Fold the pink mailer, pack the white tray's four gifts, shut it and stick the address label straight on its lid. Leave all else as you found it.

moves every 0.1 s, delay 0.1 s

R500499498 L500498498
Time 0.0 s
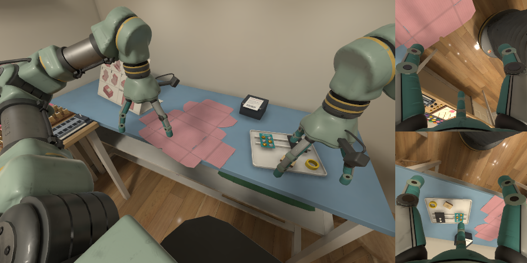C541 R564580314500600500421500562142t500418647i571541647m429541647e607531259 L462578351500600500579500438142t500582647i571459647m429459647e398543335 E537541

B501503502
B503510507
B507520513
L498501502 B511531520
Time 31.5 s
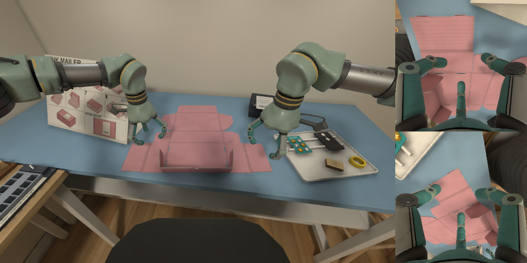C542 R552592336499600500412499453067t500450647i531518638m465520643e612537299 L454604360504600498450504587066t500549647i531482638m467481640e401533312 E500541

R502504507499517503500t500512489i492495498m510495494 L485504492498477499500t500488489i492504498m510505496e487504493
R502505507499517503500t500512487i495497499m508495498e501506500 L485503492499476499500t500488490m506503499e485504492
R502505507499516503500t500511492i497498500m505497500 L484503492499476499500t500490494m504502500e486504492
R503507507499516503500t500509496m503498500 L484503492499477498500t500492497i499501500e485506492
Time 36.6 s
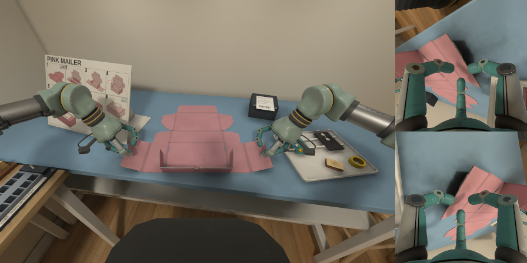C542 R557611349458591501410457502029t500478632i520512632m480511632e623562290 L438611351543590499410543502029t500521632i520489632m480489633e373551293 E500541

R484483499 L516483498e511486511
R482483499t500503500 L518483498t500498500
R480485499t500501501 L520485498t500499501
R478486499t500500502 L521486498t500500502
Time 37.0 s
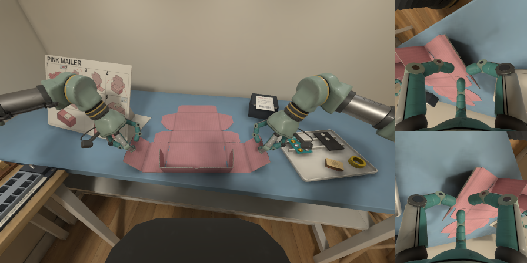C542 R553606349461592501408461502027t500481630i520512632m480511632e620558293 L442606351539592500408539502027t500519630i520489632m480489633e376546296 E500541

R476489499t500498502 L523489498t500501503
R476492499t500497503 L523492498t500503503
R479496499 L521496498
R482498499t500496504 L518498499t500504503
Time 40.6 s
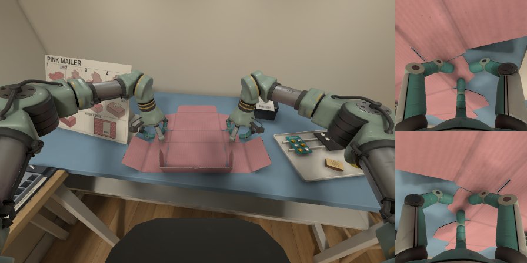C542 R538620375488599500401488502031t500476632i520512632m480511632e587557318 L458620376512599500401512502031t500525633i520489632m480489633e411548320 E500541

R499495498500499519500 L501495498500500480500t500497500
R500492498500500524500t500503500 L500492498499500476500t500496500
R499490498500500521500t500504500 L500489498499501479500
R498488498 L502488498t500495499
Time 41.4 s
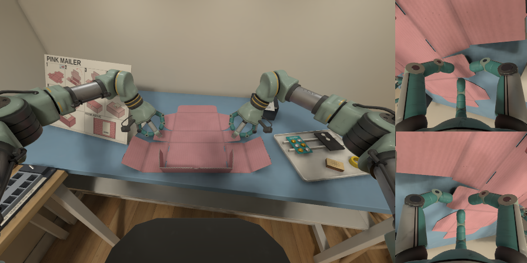C542 R537613374462592501408462502032t500474635i520512632m480511632e596562313 L459614376538592500408538501031t500526634i520489632m480489633e401552315 E500541

R483479498t500508496 L517479498
R478480498 L522481498t500494498
R474484498 L526484498
R472489499t500501501 L528489498t500499502
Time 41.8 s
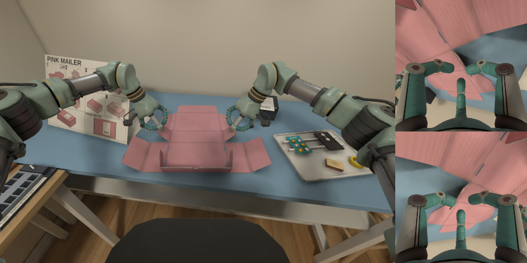C542 R533607375462592501408462502026t500482629i520512632m480511632e594558314 L464607376539592500408539501026t500518629i520489632m480489633e403548316 E500541

R470494499t500498503 L530494498t500502503
R469499498t500496504 L530499498t500505505
R469503498t500494506 L531503498t500507506
R470507498t500492507 L530507498t500509507
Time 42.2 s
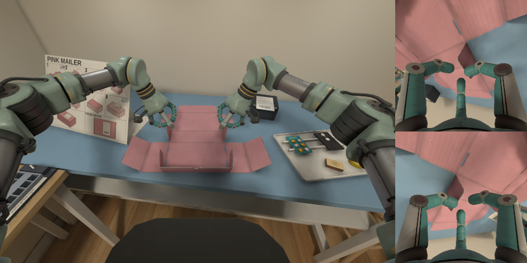C542 R523604375461592501408461502026t500483629i520512632m480511632e588556317 L473604376539592500408539502026t500517630i520489632m480489633e408547319 E500541

R471506499500500503500t500495504 L530506499500500498500
R473507499501500506500t500497502 L527507498500500495500t500503501
R476510498501500509500 L525510497500500491500t500502500
R479513499501500511500t500499499 L521513498500500488500t500501499
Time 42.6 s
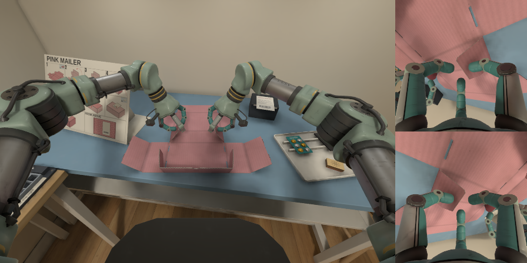C542 R513607375458591501409458502031t500476635i520512632m480511632e582559319 L483607375542591499409542501031t500525635i520489632m480489633e414549320 E500541

R483515499500500512500t500500499 L517515498500500488500t500500499
R487515499500500512500 L511515499500500489500t500499499
R492511499500500509500t500501499 L507511499500500491500t500498499
R497506498 Lt500498499
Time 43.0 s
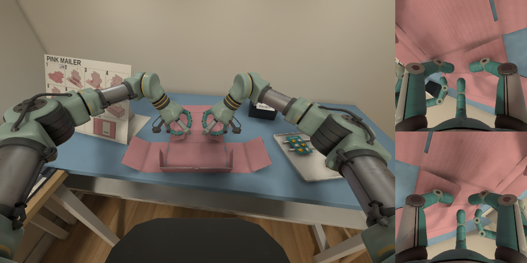C542 R507612375447585501415447501031t500476634i520512632m480511632e582567318 L489612375553585499415553501031t500525634i520489632m480489633e414557320 E500541

R503496498500500498500t500501498 L497496499500500502500
R512484498500500489500t500501499 L488483499501500511500t500499499
R522476499500500482500 L478476499501500519500
R532475499500500477500 L468476498501500523500
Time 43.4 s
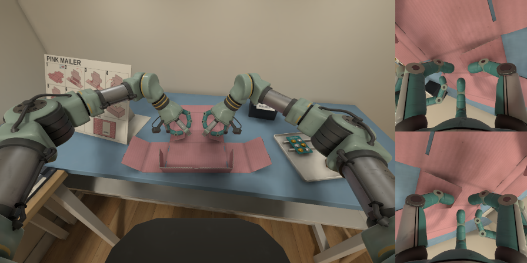C542 R509611374450587501413450502030t500477632i520512632m480511632e582567318 L487611375550587499413550502029t500522632i520489633m480489633e413557320 E500541

R535475498500500478500 L465475498500500522500
R532469498500500482500 L468469499500500518500t500501501
R523461499500500488500 L477461499500500512500
R514457499 L488458499
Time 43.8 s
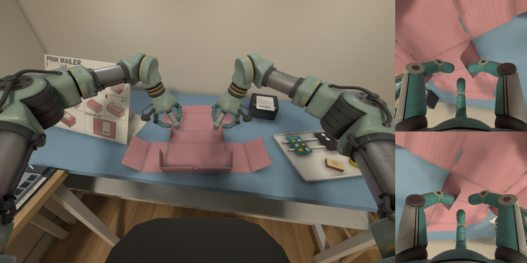C542 R520602374471596500404471502030t500477632i520512632m480511632e582553319 L475602376529596500404529502030t500523632i520489632m480489633e415543320 E500541

R505464499 L495464498
R501478498 L499478498
hold
hold
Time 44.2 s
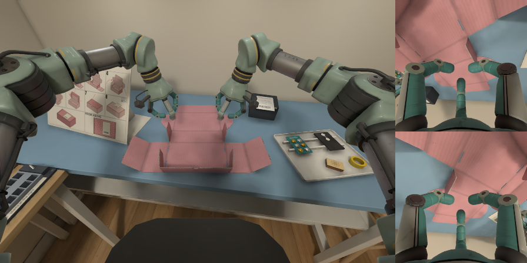C542 R523592374475597500403475502030t500477632i520512632m480511632e581544319 L473592376525597500403525502030t500523633i520489632m480489633e416535319 E500541

L500499499
hold
R499498497t500495500i504502500m496503500 L500498498500501500500
R494496489500500497500t500493500i506503500m494504500 L499499498500507501500
R487495480500500495500t500494500 L498500498499514502500
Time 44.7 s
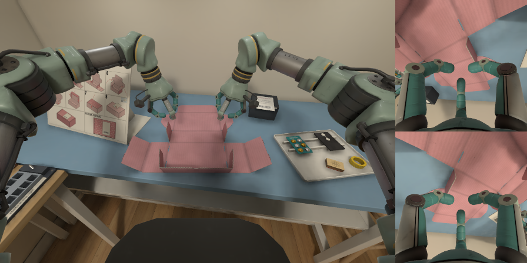C542 R523592374475597500403475502032t500476632i521512632m479512632e581543318 L473592376525597500403525502030t500523633i520489632m480489633e416535319 E500541

R481494473500500493500 L497501498499520503500
R479494470500500492500 L496501498499522503500
R480493469500500492500 L496501498500523503500
R480493469500500492500 L496501498500523503500
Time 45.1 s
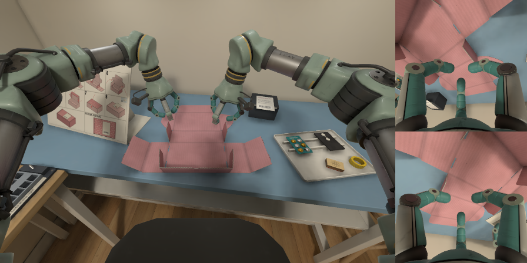C542 R518590367481598500402481502043t500470632i526515632m474515632e580541318 L472592375522597494405523520030t500523633i520489632m480489633e419534320 E500541

R480493470500500493500 L496501497500523503500
R479494470500500493500 L496501497500522503500
R480497470500500492500 L496501497500522503500
R480501470500500492500 L497501498500522503500
